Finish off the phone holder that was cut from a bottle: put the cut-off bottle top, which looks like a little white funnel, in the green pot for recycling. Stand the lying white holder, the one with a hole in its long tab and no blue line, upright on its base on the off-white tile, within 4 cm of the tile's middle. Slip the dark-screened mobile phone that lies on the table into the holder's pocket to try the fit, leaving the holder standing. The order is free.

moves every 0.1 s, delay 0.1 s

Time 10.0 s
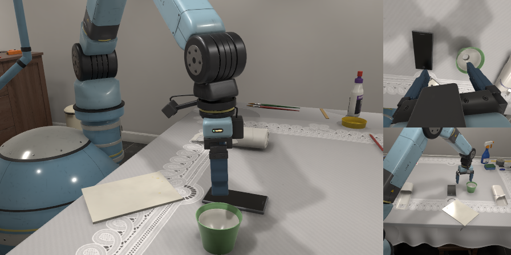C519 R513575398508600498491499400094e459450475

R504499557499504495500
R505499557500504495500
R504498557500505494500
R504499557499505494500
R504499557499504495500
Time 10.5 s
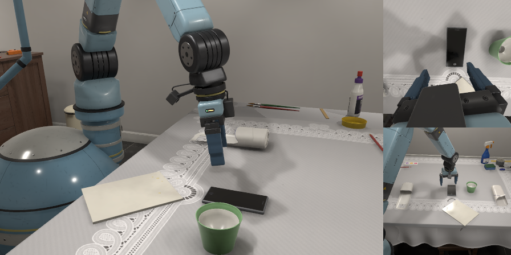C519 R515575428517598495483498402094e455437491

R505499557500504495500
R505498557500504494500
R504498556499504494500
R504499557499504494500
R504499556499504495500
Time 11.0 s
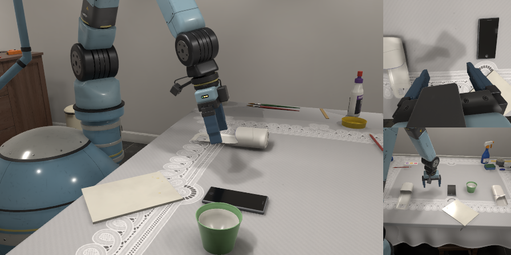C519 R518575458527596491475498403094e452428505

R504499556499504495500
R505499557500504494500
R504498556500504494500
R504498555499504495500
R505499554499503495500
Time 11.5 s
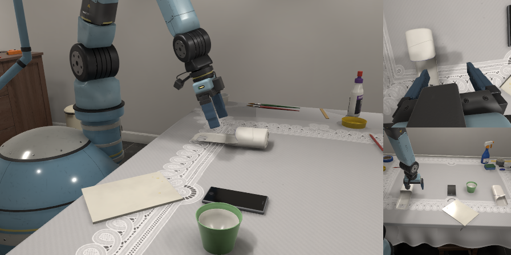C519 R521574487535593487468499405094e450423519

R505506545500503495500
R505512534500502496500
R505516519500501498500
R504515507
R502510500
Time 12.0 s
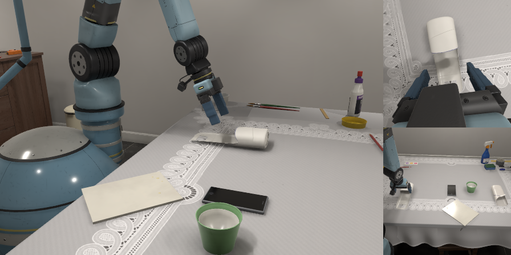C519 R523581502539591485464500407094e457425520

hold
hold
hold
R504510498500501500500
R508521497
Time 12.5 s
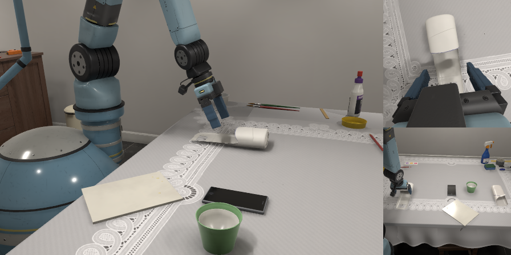C519 R524583502540591485464500407094e459427517

R511527496
R510524496
R509520496
R507515497
R504508499
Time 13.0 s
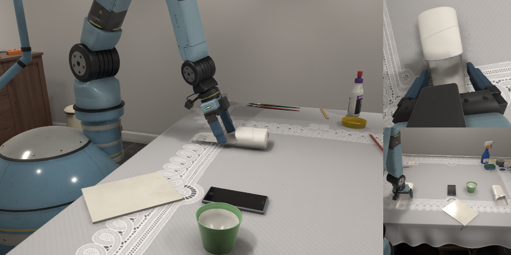C519 R529595500539591485464500407094e471436508

hold
hold
hold
R499498500500500500486
hold
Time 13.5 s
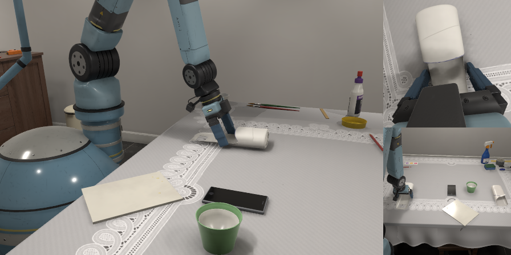C519 R529596500539591485464500407094e472437507

hold
hold
R500497499500500500490
R500486499500500500490
R498474498501500501490
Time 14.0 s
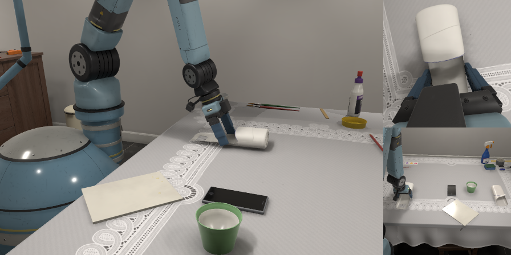C519 R529594500539591485464500407084e471435509

R491467491502500506500
R484467483503499510500
R479471478504498514500
R474478473504498517500e498491533
R471483471504498519500e504497520
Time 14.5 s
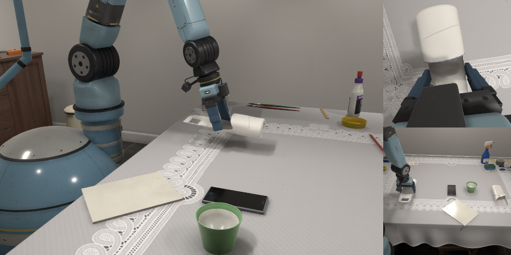C519 R521580491522597491466499406084e462426527

R469485468504498520500e506501509
R470485469505498520500e509503502
R469485468505498520500
R469484468505498519500
R469484468504498519500
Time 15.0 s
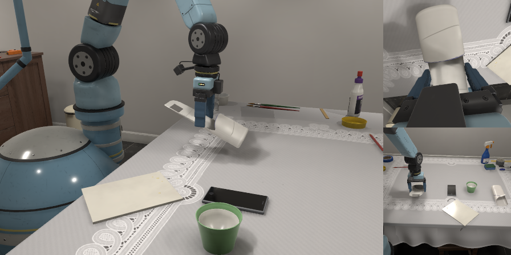C519 R505572475489599500470497405084e465427527

R469485468504498520500
R470486468505498520500
R470486467505498520500
R470486467505498520500
R470487466505498520500
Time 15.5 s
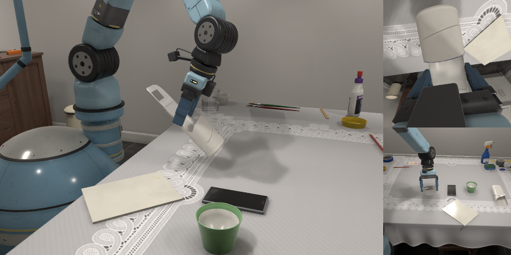C519 R490564459456590508475496403084e473433520

R469488465505498519500
R470489464505497519500
R470489463505497519500
R471491462504498519500
R470492461504498519500
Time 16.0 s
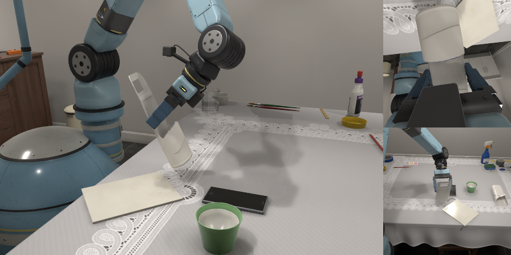C519 R474559441429569513480498402084e484444509

R471494461505498519500
R471494461505497519500
R474498465504497517500
R479504471503498514500
R487510481502499509500
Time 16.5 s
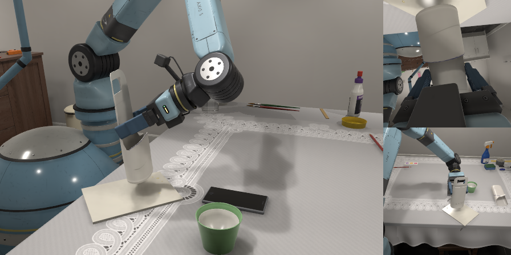C519 R461558422411543515483501401084e493460495

R493513491
R498510498500499501500
hold
hold
R499499500
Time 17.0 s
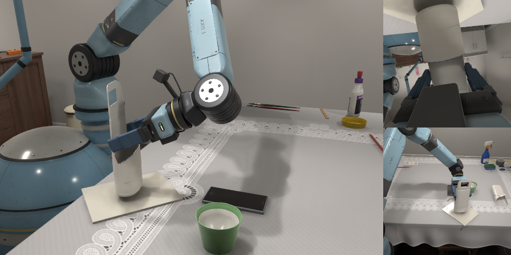C519 R459562420409540515484501401084e496465492

hold
hold
R500503500
R500507500
R500508500499500501500
R500506500
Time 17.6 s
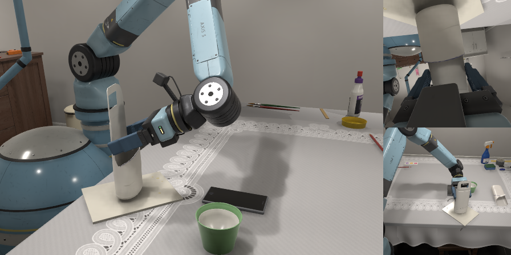C519 R459565420409540515484500401084e496465492

R500505500
R499503500500500500510
hold
R500501500
hold
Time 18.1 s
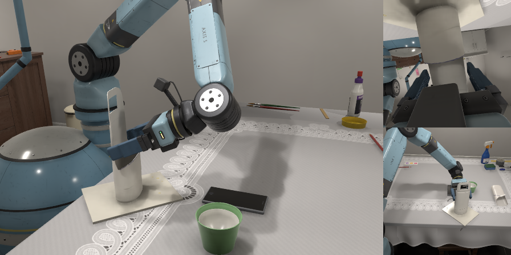C519 R459567420409539514484499401094e498467491

hold
hold
R511494498
R522490496500500498494
R531492496498501494500
R533497496497502489500
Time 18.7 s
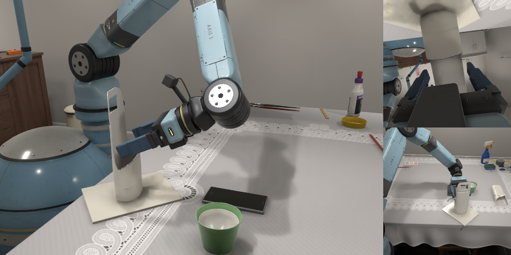C519 R465565419410541514484500401091e498467492

R530504497496502484500
R523507498496502482500
R519509499495502482500
R518511500495502482500
R517510500495502481500
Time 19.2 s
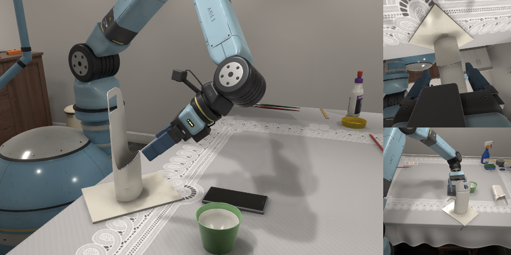C519 R480569418427568513480496402088e492460493

R517510499496502481500
R518510499496503481500
R518510499495503481500
R518509499495502481500
R519509499495502481500
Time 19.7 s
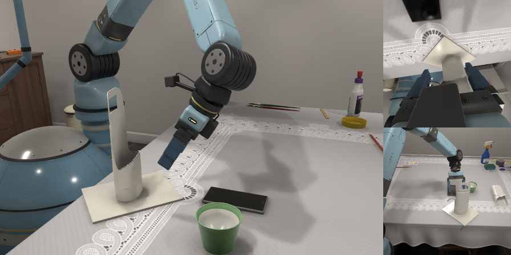C519 R489574418454589508474496403088e483452493

R519509498495502481500
R519508499495502481500
R518508499496502481500
R519507499496502481500
R519507498495502482500
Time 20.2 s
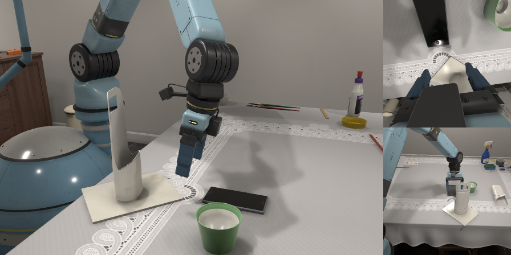C519 R498579417483598502470497405088e476447492

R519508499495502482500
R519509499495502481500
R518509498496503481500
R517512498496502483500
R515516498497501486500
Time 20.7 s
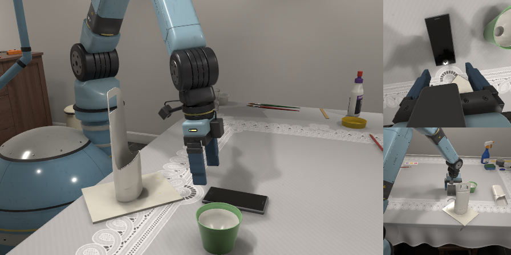C519 R509585416517598493465499406088e463444485

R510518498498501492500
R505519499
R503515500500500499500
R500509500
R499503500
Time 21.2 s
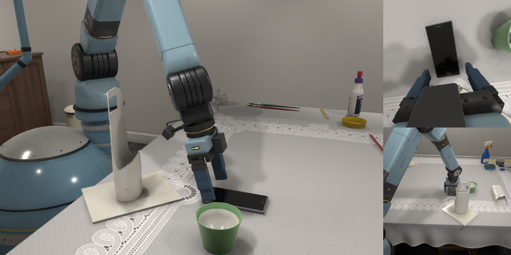C519 R512593415524597491464500407088e461448478

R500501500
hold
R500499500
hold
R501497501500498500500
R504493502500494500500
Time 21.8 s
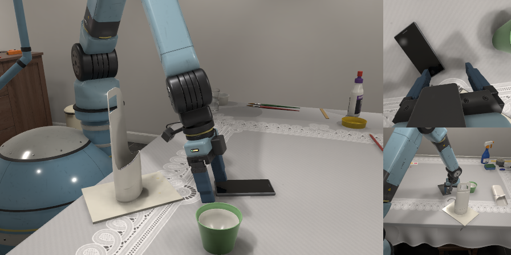C519 R512593415524597491465500406088e460448477

R507492506500489500500
R510495511500485500500
R511499515500485500500
R511502516500486500500
R509504514500489500500
